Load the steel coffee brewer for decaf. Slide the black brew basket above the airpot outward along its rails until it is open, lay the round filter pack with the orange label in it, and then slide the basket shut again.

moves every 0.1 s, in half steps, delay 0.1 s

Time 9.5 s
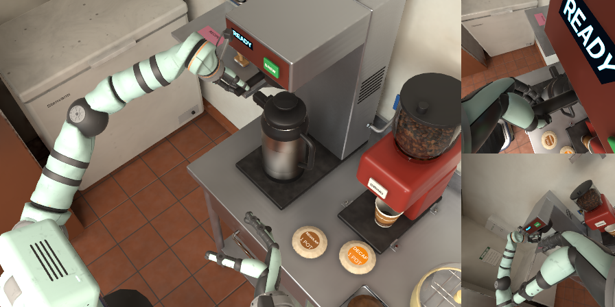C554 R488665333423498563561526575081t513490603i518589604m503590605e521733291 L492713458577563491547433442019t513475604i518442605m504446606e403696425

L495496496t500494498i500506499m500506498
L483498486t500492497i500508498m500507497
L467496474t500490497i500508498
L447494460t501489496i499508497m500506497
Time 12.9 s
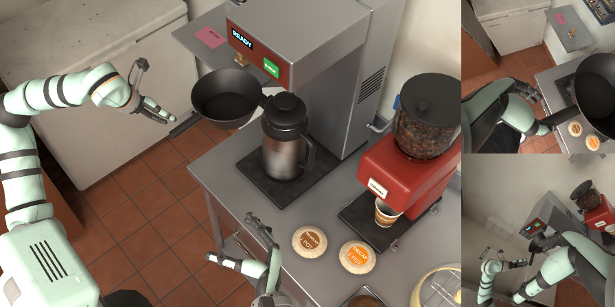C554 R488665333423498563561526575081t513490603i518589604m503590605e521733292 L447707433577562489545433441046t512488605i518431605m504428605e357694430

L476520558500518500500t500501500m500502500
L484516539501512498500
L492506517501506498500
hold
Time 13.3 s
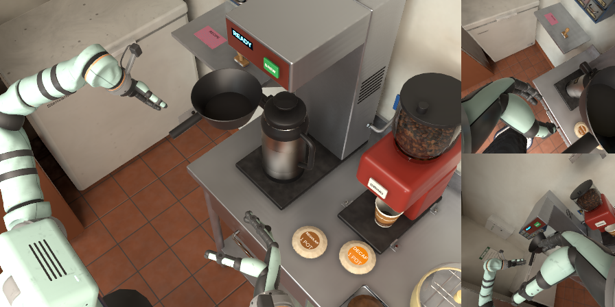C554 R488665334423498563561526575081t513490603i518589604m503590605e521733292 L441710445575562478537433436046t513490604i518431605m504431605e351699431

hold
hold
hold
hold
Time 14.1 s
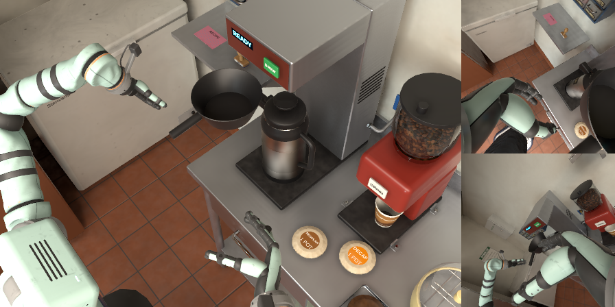C554 R488665333423498563561526575081t513490603i518589604m503590605e521733292 L441711446575562477536433435046t513490604i518431605m504431605e350700431

hold
R498500496 L498498499
R500506497e504510483 L498504499e506508502
R498512499e508518468 L498514499e506522505
R498520499e508524468 L500522497e508532506
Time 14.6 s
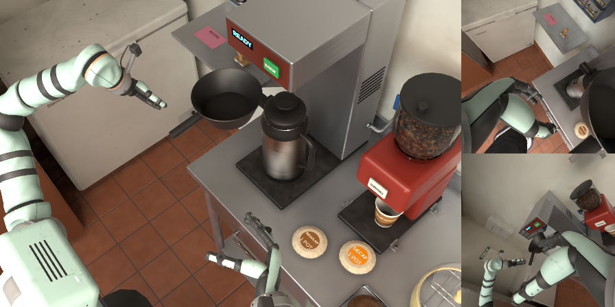C554 R488666333423498563561526575081t513490603i518589604m503590605e521734290 L441711446575562477536433435046t513490604i518431605m504431605e350700431

R501528498e507530472 L500526497e509538508
R501536498e507538472 L501534498e508546509
R500542497e507542472 L500542500e507550508
R500548497e509548473 L498548499499500502500e505554509
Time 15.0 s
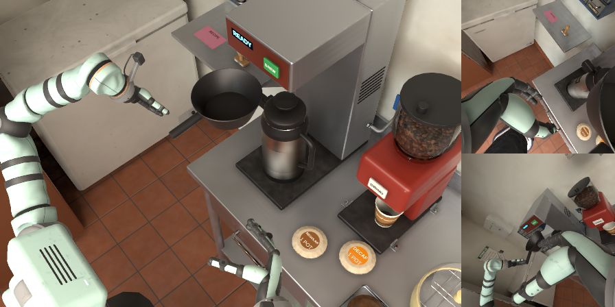C554 R488673334423498563561526575081t513490603i518589604m503590605e523740283 L442719446575562478536433435046t513490604i518431605m504431605e351709433

R498546499e508546478 L497548497e505554509
R498542499e508542483 L498542499e504550508
R498538499e507540488 L498538499e507548508
R498540499e507540488 L500540497e505550509
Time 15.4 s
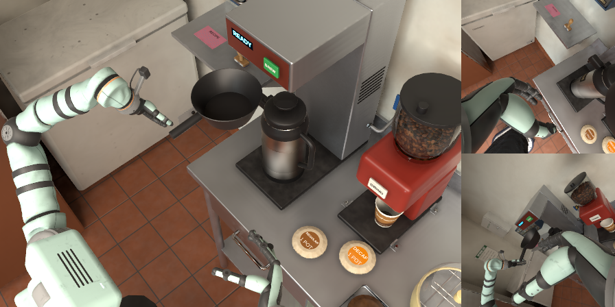C554 R489683334423498563561526575081t513490603i518589604m503590605e524751278 L442729447575562477537433436046t513490604i518431605m504431605e352721435

R498538499499500502500e508538491 L500538497e507548508
R500538497e508538493 L498536499e507548508
R500540497e508542493 L498538499e508550509
R497540497e509542492 L498542499e507550511
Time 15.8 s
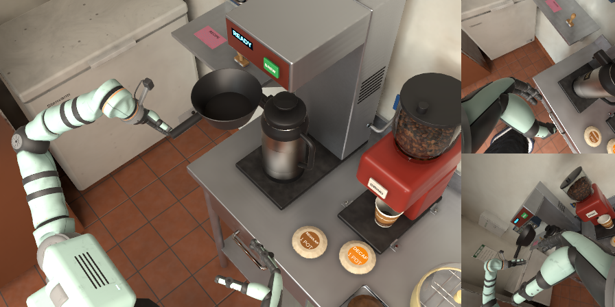C554 R489694334423498563561527575081t513490603i518589604m503590605e526759276 L442740447575562477536433436046t513490604i518431605m504431605e353732437

R498538499e508538493 L498538499e507546511
R498532499e507534495 L498532499e507540508
R498532499e508534496 L498532499e508540506
R498538499e509540495 L498538499e508548509
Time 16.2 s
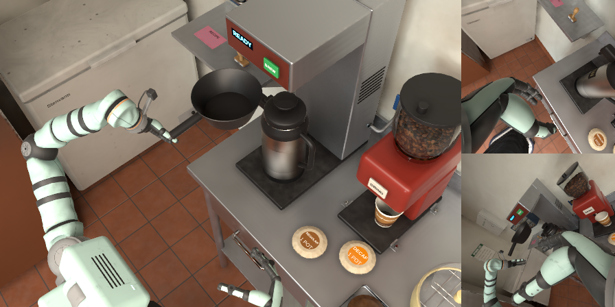C554 R489703334423498563561527575081t513490603i518589604m503590605e528767274 L442749447575562477536433436046t513490604i518431605m504431605e354742438

R500538497e508540496 L500538497e511550512
R500532497e508534499 L500532500e511544509
R498534499e510536498 L498534499e511546509
R498540499e510540498 L497540497e511552512
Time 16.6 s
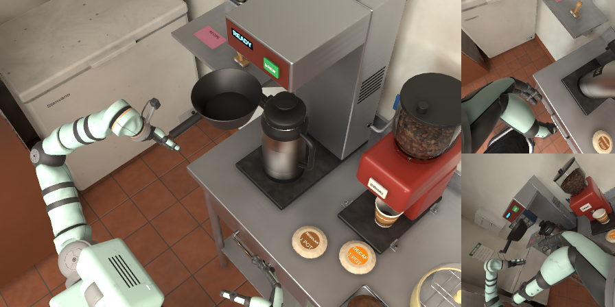C554 R490711334423498563561527575081t513490603i518589604m503590605e530775273 L442757447575562477537433436046t513490604i518431605m504431605e355753440

R498542499e510542498 L498540499e511550512
R497536497e510538498 L498536499499502502500e511548512
R497534497e510536498 L498536499e511548512
R498532499e510534498 L498534499500500500500e512548510
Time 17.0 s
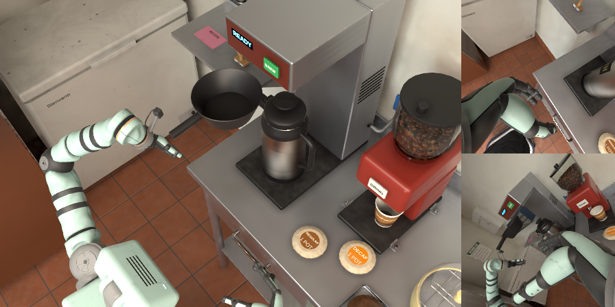C554 R489721334423498563561527575081t513490603i518589604m503590605e532784272 L442767447574563477537433436046t513490604i518431605m504431605e357764443

R498536499e510538500 L500534497e514552511
R498542496e511544499 L500540497e514558514
R498542496e511544496 L497542497e514558514
R497538497e508540496 L497538497e514556514
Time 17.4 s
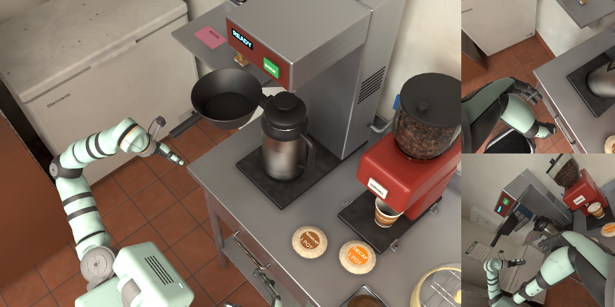C554 R489730334423498563561527575081t513490603i518589604m503590605e534792271 L442776447574563477537433436046t513490604i518431605m504431605e359776445

R495536496e508538496 L497536497e514554514
R494534495e508536496 L495534496e517552514
R495528496e505532497 L495528496e522552515
R495524496e504528498 L497522497501500498500e529552518
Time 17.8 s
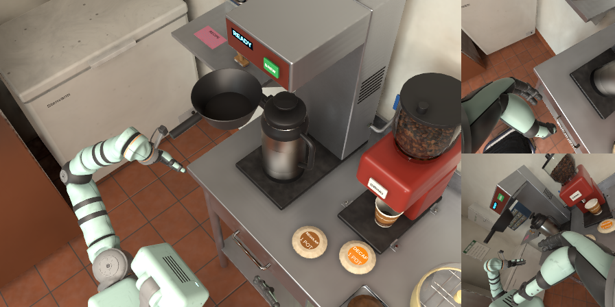C554 R489739334423498564561527575081t513490603i518589604m503590605e535799270 L442784447574563477537433436046t513490604i518431605m504431605e362788448

R494516495e503522497 L497514497e522540515
R494506495501500498500e498512493 L497506495e509520508
R492500494e499506492 L495498493e506504502
R494498495503498500500e501508496
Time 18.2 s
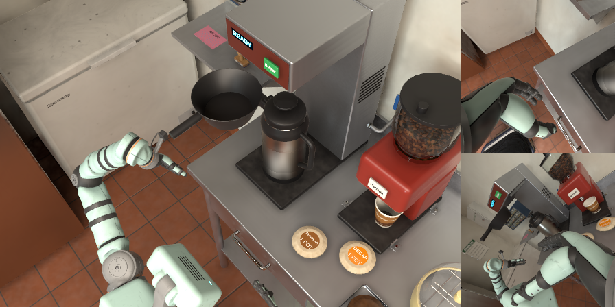C554 R488743334423498564561526575081t513490603i518589604m503590605e535803268 L442788447575562477536433435046t513490604i518431605m504431605e366796450

Re503508500
R503502503500500500500
hold
L501500498
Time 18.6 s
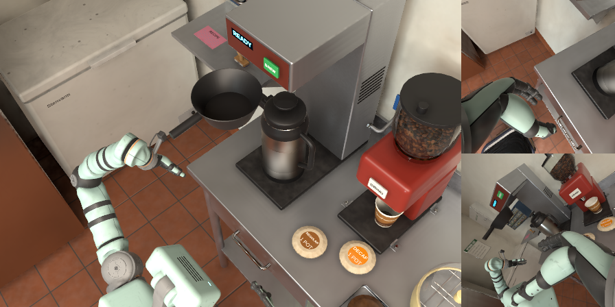C554 R488742333422498563561525575081t513490603i518589604m503590605e534803267 L441788446575562477536433435046t513490604i518431605m504431605e366796450

L518504491503502500500
R497498497 L538508484506506499500
L563514479508510499500
L584520472513512497500
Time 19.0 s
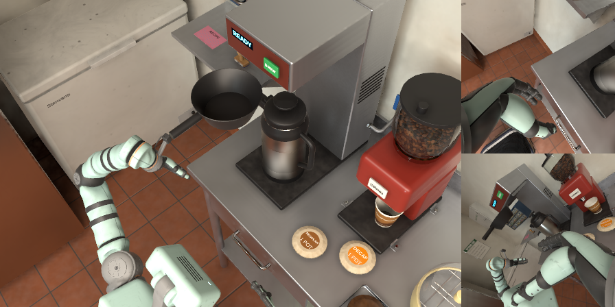C554 R488742333422498563561525575081t513490603i518589604m503590605e534803267 L446789445574563477535434433046t513490604i518431605m504431605e369796452

L593524467514512498500
L596524464514512498500
L597522465514512496500
L597522465514514496500
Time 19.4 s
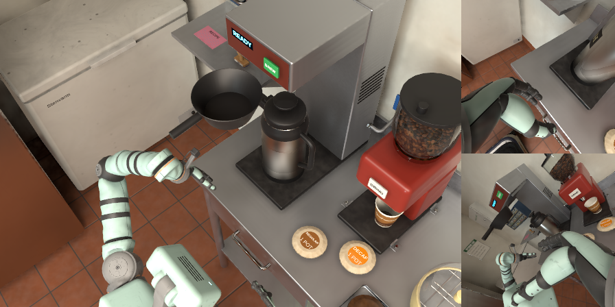C554 R488743333422498563561525575081t513490603i518589604m503590605e534803267 L466795438572565477528442424046t513490604i518431605m504431605e387795456

L597524465513514497500
L599524467514514496500
L600524465515514497500e595512487
L598524464515512497500
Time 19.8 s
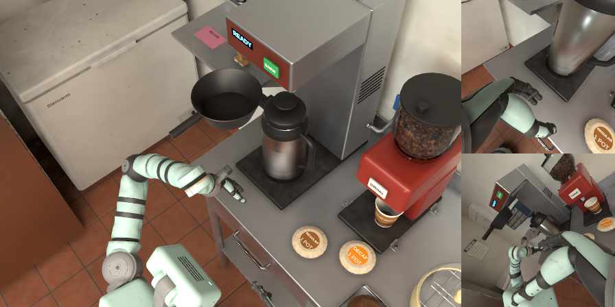C554 R488743333423498563561525575081t513490603i518589604m503590605e534803267 L488801431571566476518450416046t513490604i518431605m504431605e407795455

L597524465514512496500
L598524468514514496500
L598524468514514496500e577508465
L596524467514514496500e572502458
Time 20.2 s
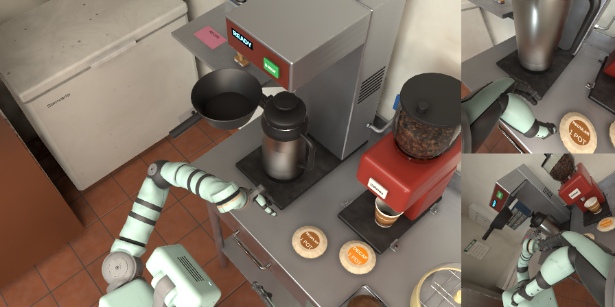C554 R488743333422498563561525575081t513490603i518589604m503590605e534803267 L511807423569569476509459409046t513490604i518431605m504431605e427796449

L597524465515514497500e569500453
L597520465517512495500e568506447
L596522467515512494500e566508443
L596522470514514496500e563510438
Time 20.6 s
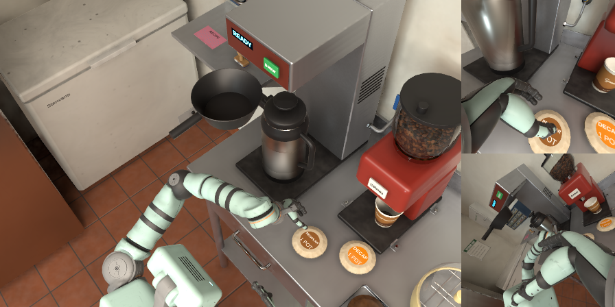C554 R488743333423498563561525575081t513490603i518589604m503590605e534803267 L534813415567571476499469405046t513490604i518431605m504431605e442796439

L589520472514512496500
L581518473512510494500
L562514480509508495500
L537508489507506498500e525506459
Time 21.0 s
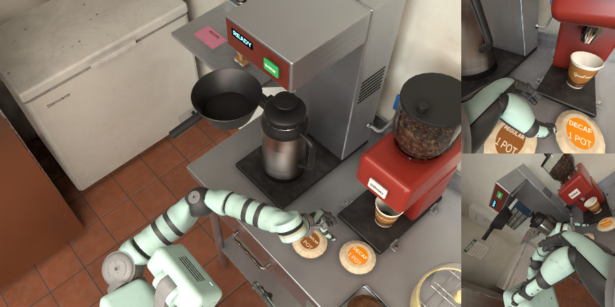C554 R488743333422498563561525575081t513490603i518589604m503590605e534803267 L554818409565572477489479403046t513490604i518431605m504431605e456798424

L517500495
hold
hold
hold
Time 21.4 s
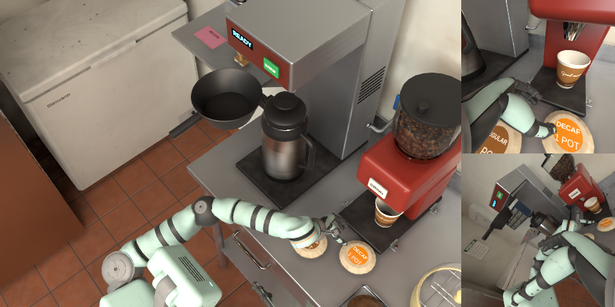C554 R488743333422498563561525575081t513490603i518589604m503590605e534803267 L560820407565573477486482403046t513490604i518431605m504431605e459799418

hold
R497496500
hold
L495496503
hold
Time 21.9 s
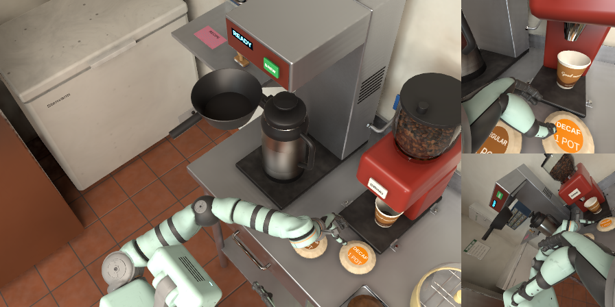C554 R488743333422498563561525575081t513490603i518589604m503590605e534803267 L560820407565572477486482403046t513490604i518431605m504431605e459799419

hold
L496496499
hold
L501502498
L511516499500498500500
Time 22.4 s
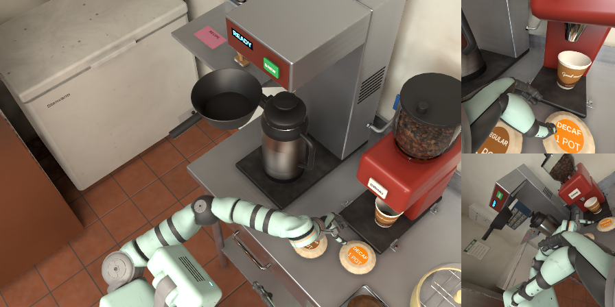C554 R488743333422498563561525575081t513490603i518589604m503590605e534803267 L560820407565572477486482403046t513490604i518431605m504431605e459798419

L521528496500496503500
L529538495501496506500
L528538494502496504500
L518532497502496501500
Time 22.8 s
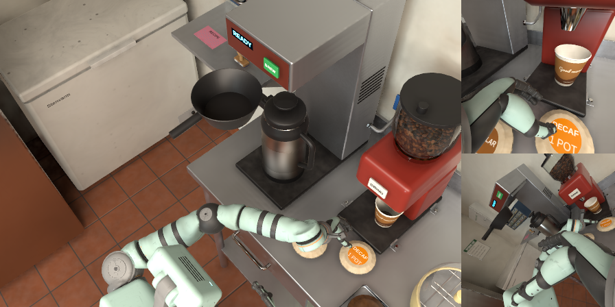C554 R488743333422498563561525575081t513490603i518589604m503590605e534803267 L565826407564574479489482402046t513490604i518431605m504431605e463802412

L510528498
L506526499
L503524500500500500500
L503522497
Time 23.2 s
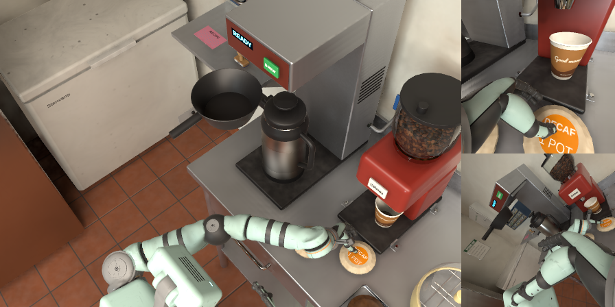C554 R488743333422498563561525575081t513490603i518589604m503590605e534803267 L569833406563575480491482402046t513490604i518431605m504431605e466807407

L501514498
L497504500
hold
hold
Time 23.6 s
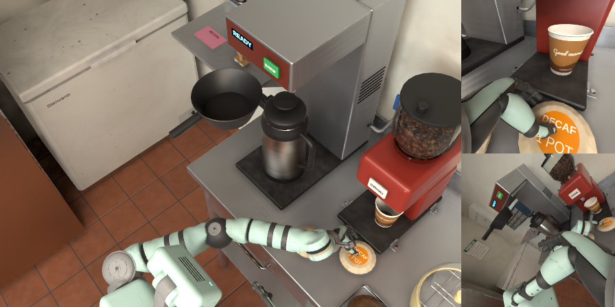C554 R488743333422498563561525575081t513490603i518589604m503590605e534803267 L570837406563575480491482402046t513490604i518431605m504431605e467809406

Lm499500501
Lt500495500i499505500m499504501
L497500500
L498500499i500505500m499505500
Lt500496500i500505500m500505500
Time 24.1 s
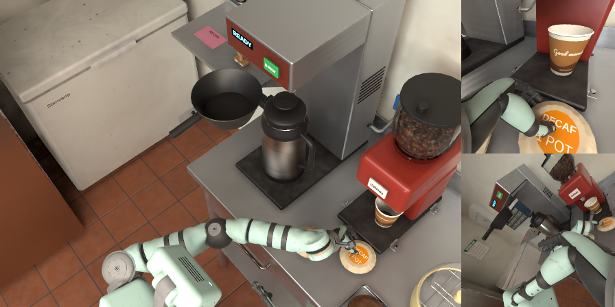C554 R488743333422498563561525575081t513490603i518589604m503590605e534803267 L570837406563575481491482402040t513487605i517435605m504435605e467809405

Lt500496500i500505500m500505500
L496500499t500496500i500506500m500505500
Lt500495500i500506500m500505500
Li500506500m500505500
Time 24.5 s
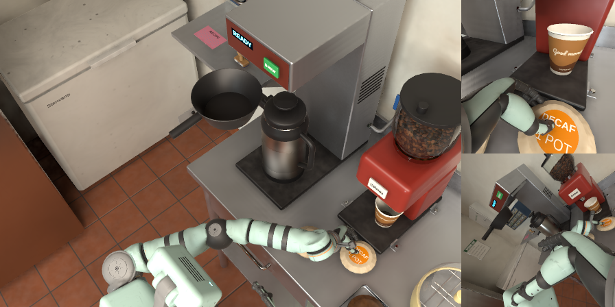C554 R488743333422498563561525575081t513490603i518589604m503590605e534803267 L571837406563575481491482402032t513485605i518441606m504440605e467809405

L496500499t500495500i500506500m500505500
Lt499494500i500507500m500505500
L494500501t499494500i500507500m500505500
Lt499493500i500507500m500505500
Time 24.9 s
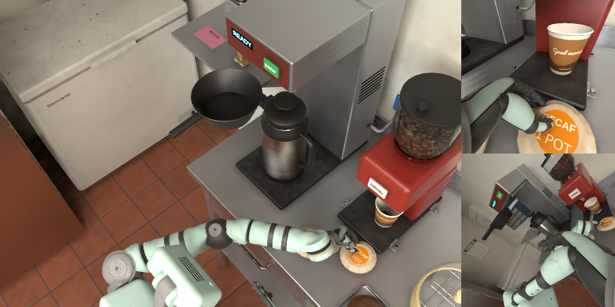C554 R488743333422498563561525575081t513490603i518589604m503590605e534803267 L570837406563575480491482402023t513482605i518447606m504445605e467809405

Lt500492499i500508499m500505500
Lt500491499i500509499m500506500
Lt500491499i500509499m499506500
Lt500497499i500508498m499506499
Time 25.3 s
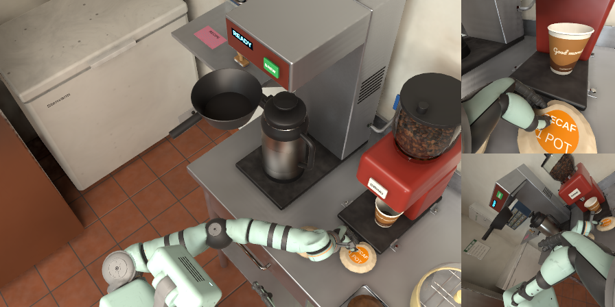C554 R488743333422498563561525575081t513490603i518589604m503590605e534803267 L570837406563575480491482402015t513478605i518453606m504449606e467810406

Li500508497m500507499
Lm500507499
hold
L496498499m500506499
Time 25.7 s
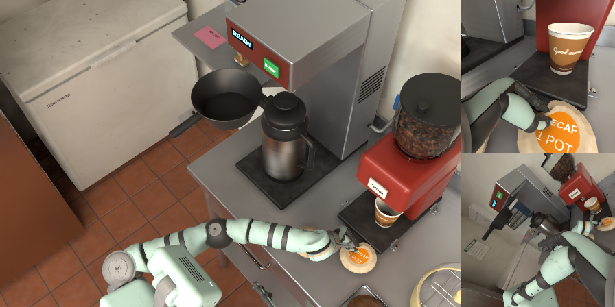C554 R488743333422498563561525575081t513490603i518589604m503590605e534803267 L570838406563575480491482402008t513480605i518462604m503456606e467810406

Lt500493499i499501500m500502499
Lt500487497i499504498m501503498
Lt501482496i499507497m501504498
Lt501481495i498509496m501505497
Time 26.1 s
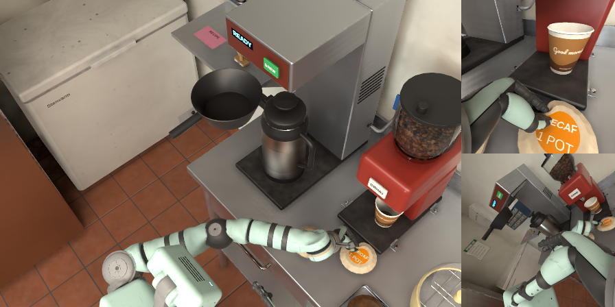C554 R488743333422498563561525575081t513490603i518589604m503590605e534803267 L570838406563575480491482402005t513478605i518462604m504458605e467810405

L494488498
L488472493i496506497
L479458491m500505498
L472448493
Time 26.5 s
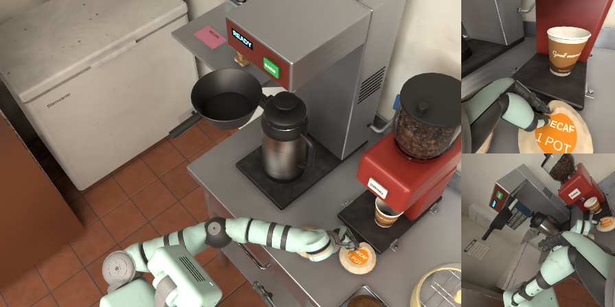C554 R488743333422497563561525575081t513490603i518589604m503590605e534803267 L569834405563575480491482402001t511475605i519464603m504459605e467808406

L459440493t503484495i498506497
L442432492
L434428493
L435428494
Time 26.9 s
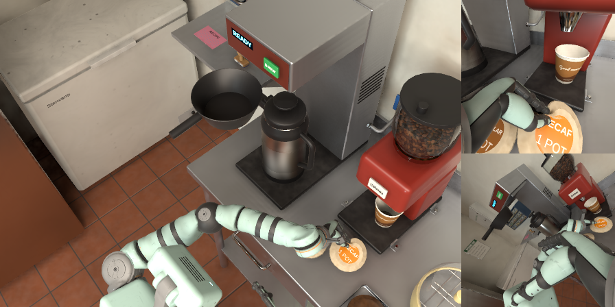C554 R488743333422497563561525575081t513490603i518589604m503590605e534803267 L560821403564575481491482402000t511475605i519465603m504459605e461798413

L444438496
L457456496
L474472497
hold
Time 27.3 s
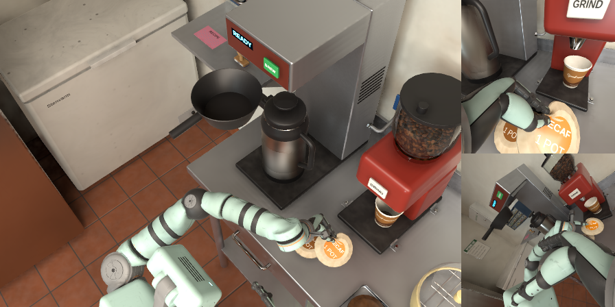C554 R488743333422498563561525575081t513490603i518589604m503590605e534803267 L549810402564575481491482402000t510475605i519465603m504459605e454789419

hold
hold
hold
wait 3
L477492510497498500500
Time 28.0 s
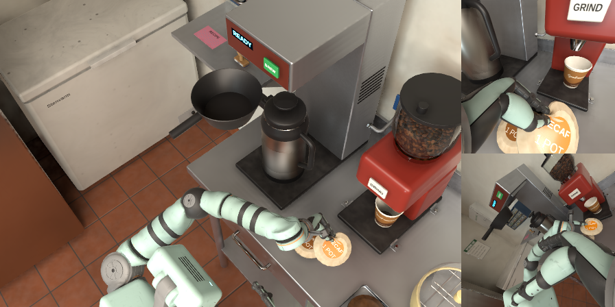C554 R488743333422498563561525575081t513490603i518589604m503590605e534803267 L549809402563575480491482402000t510475605i519466603m504459605e453788419

L455488521494498501500
L434484531492498501500
L415482539492496501500
L405478544490496502500
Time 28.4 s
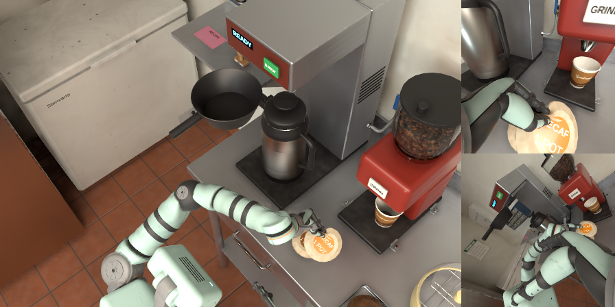C554 R488743333422497563561525575081t513490603i518589604m503590605e534803267 L541807406563574479492479403000t510475605i519466603m504459605e447786427

L402478545489496504500
L400478545489496504500
L398478547489496504500
L400478548489496504500
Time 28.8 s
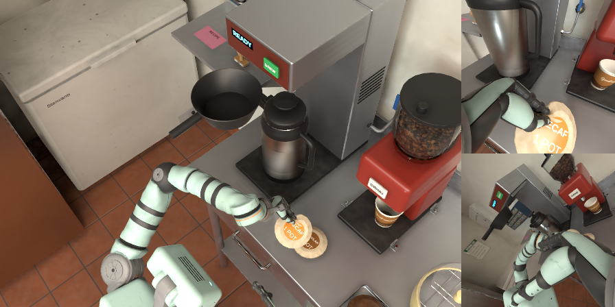C554 R488743333422497563561525575081t513490603i518589604m503590605e534803267 L520803415564573475496471404000t510475605i519466603m504459605e429783441

L400478548489494504500
L400478545489496504500
L400478545487496503500
L400476548487496503500
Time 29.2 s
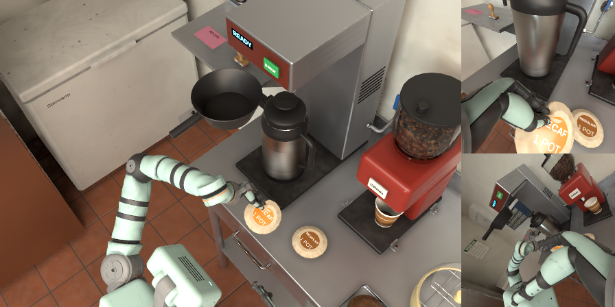C554 R488743333422497563561525575081t513490603i518589604m503590605e534803267 L498799425564572472499464407000t510475604i519466603m504459605e409784449

L400478548489496504500
L400478545489496504500
L400478545489496504500
L400478545490496502500
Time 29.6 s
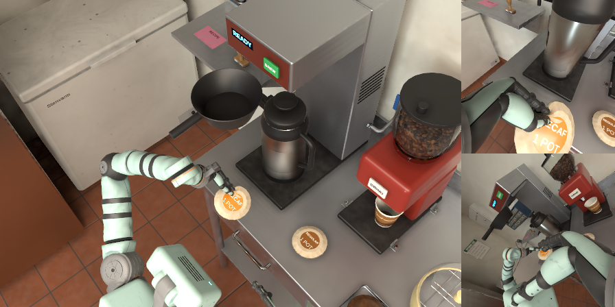C554 R488743333422498563561525575081t513490603i518589604m503590605e534803267 L476795436564570468503456410000t510475604i519466603m504459605e387788453

L401478546490496502500
L401478546489496504500
L401478546489496504500
L406478543490496502500
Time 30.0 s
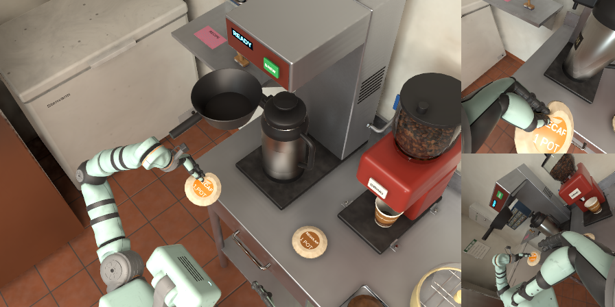C554 R488743333422498563561525575081t513490603i518589604m503590605e534803267 L454790446564568464506449414000t510475604i519466603m504459605e369793450

L416480538490496502500
L436484528493496502500
L458490517
L478494508499498502500
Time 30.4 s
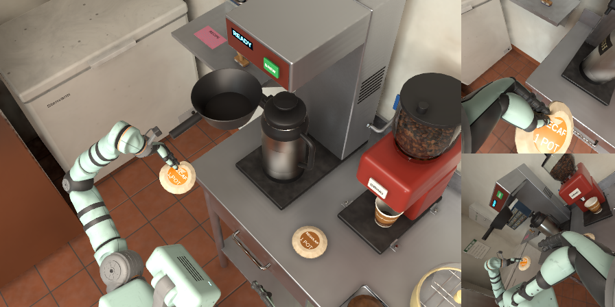C554 R488743333422498563561525575081t513490603i518589604m503590605e534803267 L438787453565566461509443418000t510475604i519466603m504459605e359798447

hold
L498496499
hold
hold
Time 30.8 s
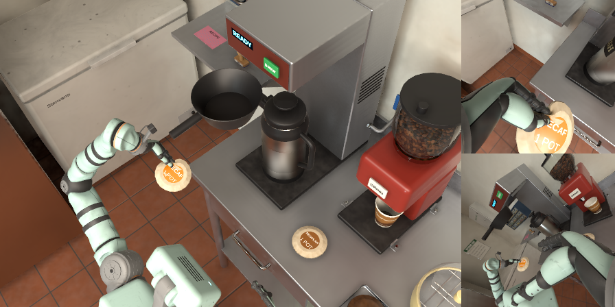C554 R488743333422498563561525575081t513490603i518589604m503590605e534803267 L434786455564566462510443419000t510475604i519466603m504459605e357799447

hold
L500496497
hold
L498496496
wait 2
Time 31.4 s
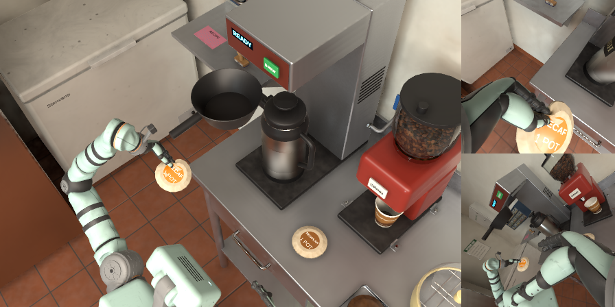C554 R488743333422498563561525575081t513490603i518589604m503590605e534803267 L434786455564566462510443419000t510475604i519466603m504459605e358799447

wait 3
R497492497 L497492497
R495486496e497490495 L497484497e497486497
R494478495e492482488 L495476496e492474494
R492472494e490476487 L495470493501500498500e489464491
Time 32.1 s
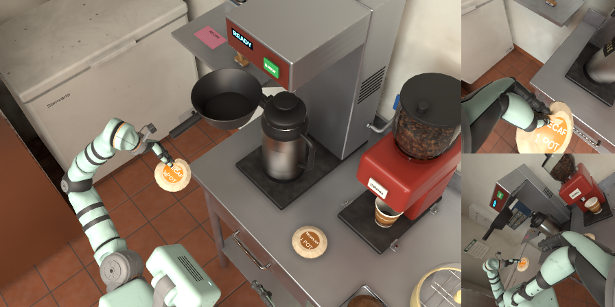C554 R488741333422498563561525575081t513490603i518589604m503590605e534802267 L434785455565566462510443419000t510475604i519466603m504459605e357797447

R494468495e490472487 L497466495e489458491
R497460497501500498500e488466486 L497460497e490450490
R498456499e487460487 L498454499e492448491
R498452499e486456489 L498450499e498448493
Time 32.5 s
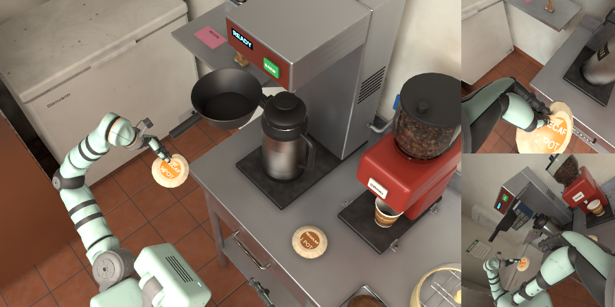C554 R487734332422498563561524576081t513490603i518589604m503590605e531795263 L433777454565566462510443418000t510475604i519466603m504459605e355788444

R498454499e488458490 L497452497e497452495
R497460497e489462488 L498458499501500498500e493454492
R500462497e490464490 L498462499e491456492
R500462497e491464492 L497462497e492454494
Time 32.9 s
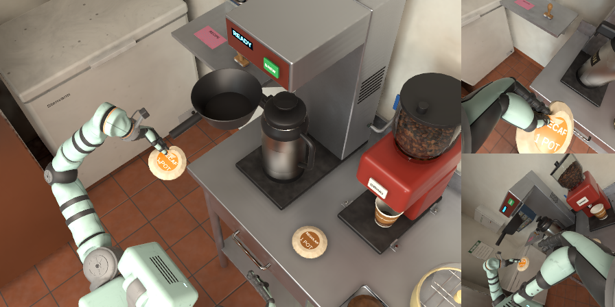C554 R486724332422498563561524576081t513490603i518589604m503590605e528785260 L433767454565566462509443418000t510475604i519466603m504459605e353777442

R498456499e489460491 L498456499e495448493
R498456499e488458490 L498454499e495446493
R498458499e488458490 L498456499e493448492
R498458499e489458491 L498456499e495450493
